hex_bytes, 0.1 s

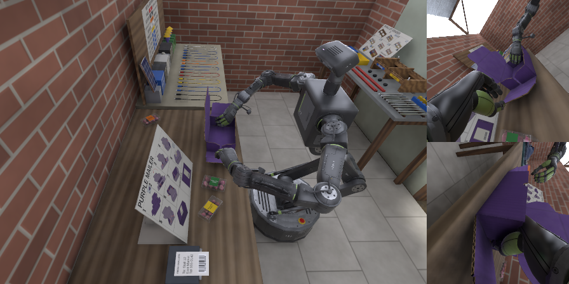R 71 883 1113, -74 66 8, -8 2 -100, 0, tips 17 40 124, 24 52 125, 4 52 124, -13 51 122, -28 51 109. L 84 789 719, -28 84 46, 13 51 -85, 13, tips 15 -33 124, 21 -61 125, 4 -61 125, -13 -62 122, -28 -64 110. Base. Camera 905, 3 68 73, 100 -4 0

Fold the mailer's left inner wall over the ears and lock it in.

800800800800800800FFF8008008008008008008008008008008008008008008007FD8C985B85B7F97FDDD0800800800800800800800800800800800800800800800800800800
